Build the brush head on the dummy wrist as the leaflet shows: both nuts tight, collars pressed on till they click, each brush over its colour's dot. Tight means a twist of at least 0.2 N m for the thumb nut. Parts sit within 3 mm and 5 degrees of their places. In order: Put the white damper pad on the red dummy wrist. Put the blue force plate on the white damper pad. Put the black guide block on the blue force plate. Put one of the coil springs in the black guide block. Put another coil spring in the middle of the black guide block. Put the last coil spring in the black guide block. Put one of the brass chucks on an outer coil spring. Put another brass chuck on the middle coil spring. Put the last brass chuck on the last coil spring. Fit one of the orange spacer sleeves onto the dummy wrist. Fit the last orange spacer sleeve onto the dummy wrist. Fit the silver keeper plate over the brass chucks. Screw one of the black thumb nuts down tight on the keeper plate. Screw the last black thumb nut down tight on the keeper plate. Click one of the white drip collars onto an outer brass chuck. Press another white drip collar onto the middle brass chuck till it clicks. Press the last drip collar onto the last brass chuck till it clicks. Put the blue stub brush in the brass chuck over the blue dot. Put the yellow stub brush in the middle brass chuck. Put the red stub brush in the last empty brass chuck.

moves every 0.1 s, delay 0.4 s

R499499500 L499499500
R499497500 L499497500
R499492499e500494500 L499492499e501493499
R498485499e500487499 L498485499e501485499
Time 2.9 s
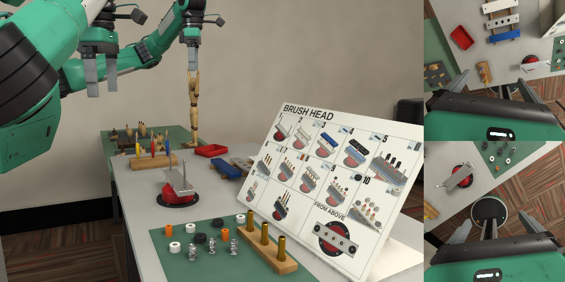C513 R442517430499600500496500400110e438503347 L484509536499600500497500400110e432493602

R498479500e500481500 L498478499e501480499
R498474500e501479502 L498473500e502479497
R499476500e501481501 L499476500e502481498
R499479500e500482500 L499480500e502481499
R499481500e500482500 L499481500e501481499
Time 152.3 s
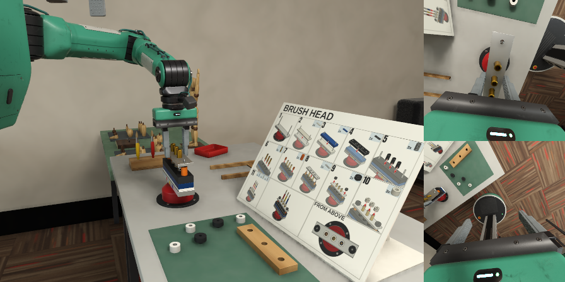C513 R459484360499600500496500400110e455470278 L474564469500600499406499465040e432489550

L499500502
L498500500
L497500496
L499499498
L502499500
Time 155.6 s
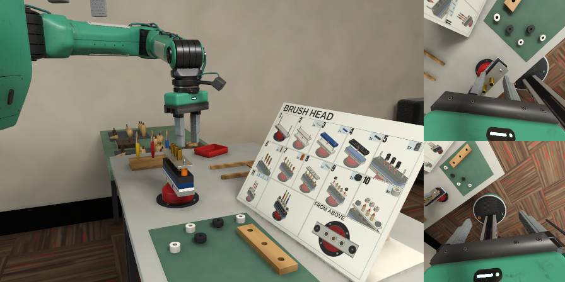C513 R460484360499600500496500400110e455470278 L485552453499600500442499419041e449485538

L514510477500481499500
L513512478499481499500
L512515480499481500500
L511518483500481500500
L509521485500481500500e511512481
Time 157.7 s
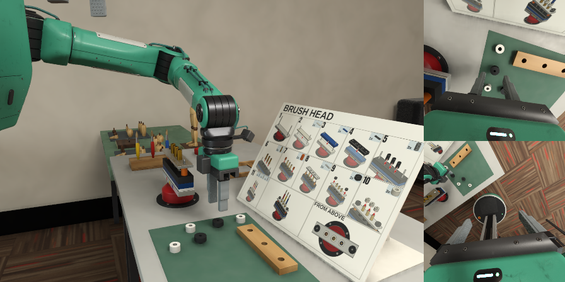C513 R460484360499600500496500400110e455470278 L501583429499600500544500410041e467503512

L498511500500493500500
L499515499500494500500
L499518499e500508496
L499518500e500507496
L499515500e500507496
L499511500e500506497
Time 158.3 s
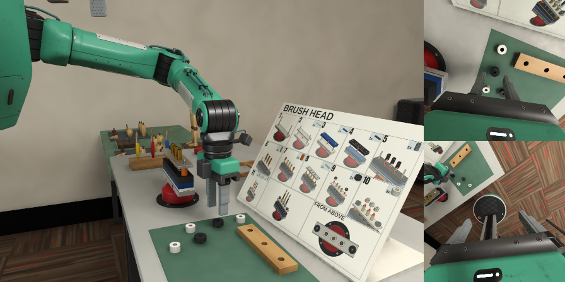C513 R460484360499600500496500400110e455470278 L501587429499600500552501415041e467506511

hold
L499501501
L499499500500499499460
hold
L499499500500500500500
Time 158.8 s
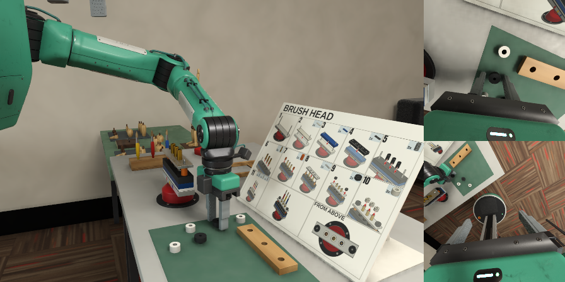C513 R460484360499600500496500400110e455470278 L501594429499600500552501415041e467509509

hold
hold
hold
L499489501500497499500
L499477501500493499500
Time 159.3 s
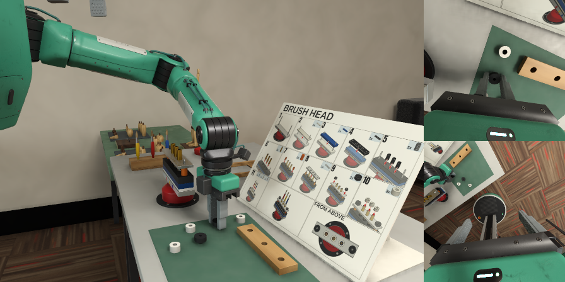C513 R460484360499600500496500400110e455470278 L501594429499600500553500415026e467509509

L498465503501489498500
L496459506502485498500
L494457511502483498500e498478512
L491458515502482498500e496476515
L488460520502482498500
L485464525502482499500
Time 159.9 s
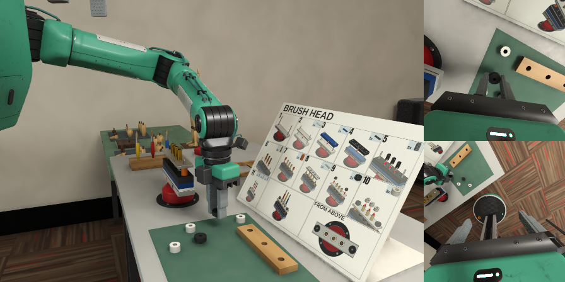C513 R460484360499600500496500400110e455470278 L501584430502600501563500422026e466503513

L483468529503482499500
L481471532503482499500
L479477535503482499500
L479480537503482499500
L478483538504482499500e476490527
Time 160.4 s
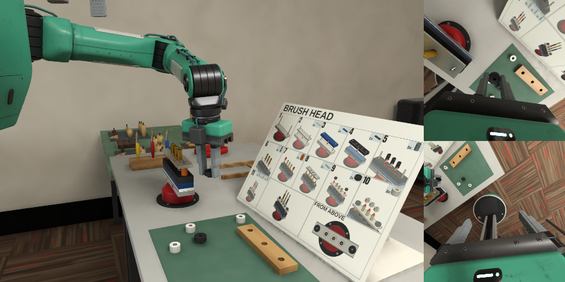C513 R460484360499600500496500400110e455470278 L495563440504600506585500447026e461493524

L477486539504482500500e474489527
L476488539503482500500
L476491539503482500500
L476494540504482500500
L477498539504483501500
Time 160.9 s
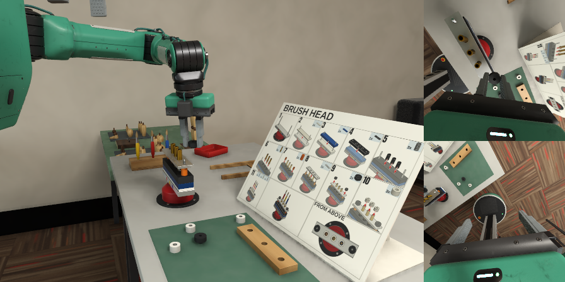C513 R460484360499600500496500400110e455470278 L485553457503599512597500475026e450489536

L478508536503483501500
L481517529503484500500
L488520518503487500500
L495517506502492500500e499501501
L499511500e503500499
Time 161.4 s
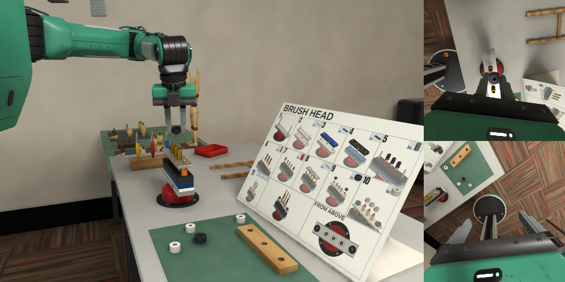C513 R460484360499600500496500400110e455470278 L473549478498598518600500508026e432486550

L500504499500499500500
hold
hold
hold
hold
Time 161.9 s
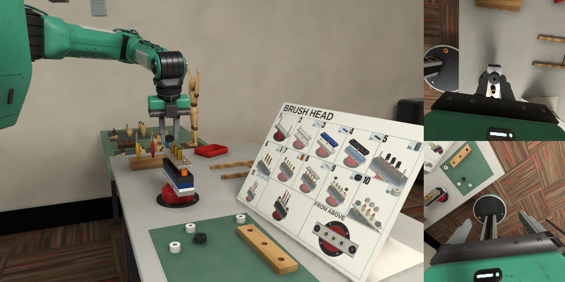C513 R460484360499600500496500400110e455470278 L467557486494597521596500527026e425488554

hold
L499502501
L498505503
L498505503
L499504501
L499502501
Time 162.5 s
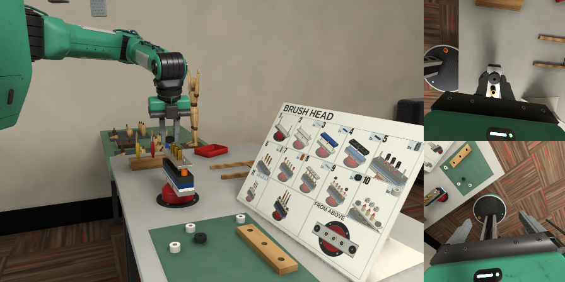C513 R460484360499600500496500400110e455470278 L467558486493598521596501528026e425488554

L499501501
L498500501
L498500502
L498501502497500500500
L498501501493500499500
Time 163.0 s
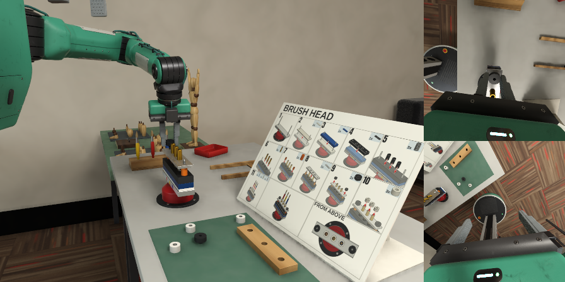C513 R460484360499600500496500400110e455470278 L467560487493598521596501528026e424489554

L498501501491500497500
L499501501490500497500
hold
L499500500498500500500
L499500500500500500500
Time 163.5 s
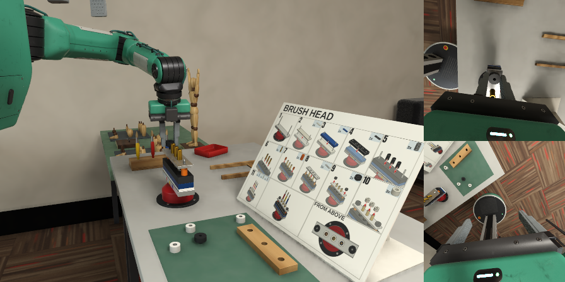C513 R460484360499600500496500400110e455470278 L467561488496599512596501528026e418489557

hold
hold
L498501500498500499500
L499502500496500499500
L499502501496500499500
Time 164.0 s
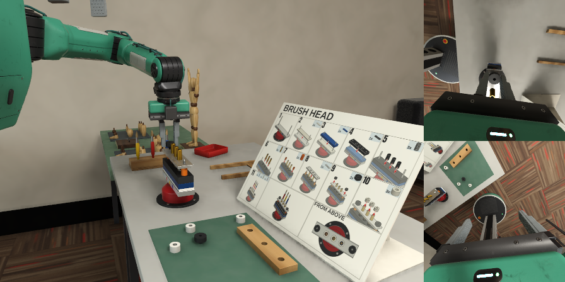C513 R460484360499600500496500400110e455470278 L467562488497600506596501527026e415489558

L498502501497500499500
hold
L499502501499500500500
hold
hold
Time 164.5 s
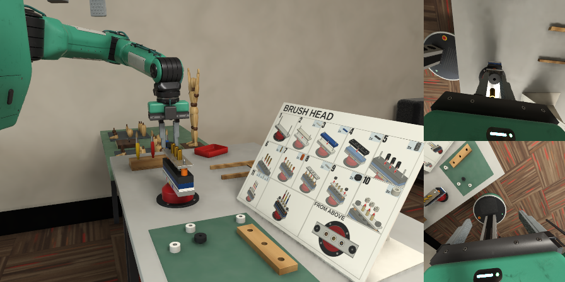C513 R459484360499600500496500400110e455470278 L467562487499600501596501527026e412489559

L498502500500523500500
L498502500500545500500
L499502501500555500500
L499502501500556500500e502499499
L499502501500556500500
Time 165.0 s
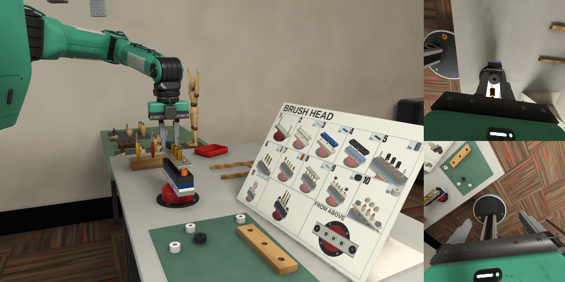C513 R459484360499600500496500400110e455470278 L467562487499600500597501524026e411488559

L499502501500557500500
L499502500500556500500
L500502500500555500500e504497499
L500502500500556500500
L500502500501556500500
